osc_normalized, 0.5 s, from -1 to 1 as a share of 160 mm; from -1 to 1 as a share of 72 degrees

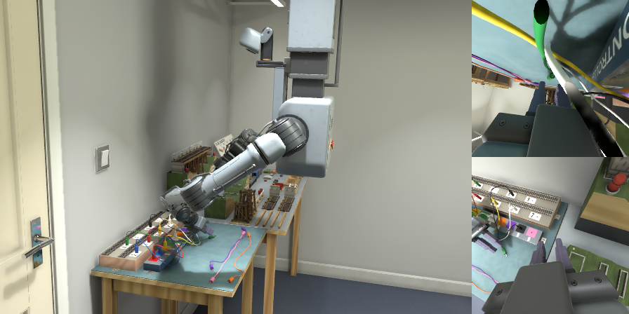R 473 -331 194, 56 33 -76, 51 -86 0, 22. L 402 -96 41, -33 -72 -61, 91 -41 -1, 22. Base. Camera -160 1652 735, 24 -95 -20, -97 -25 3

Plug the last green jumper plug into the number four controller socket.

[0.000, 0.000, 0.000, 0.000, 0.000, 0.000, 0.52, -0.034, -0.064, -0.132, 0.000, 0.000, 0.005, 0.52, 0.000, 0.000, 0.000]
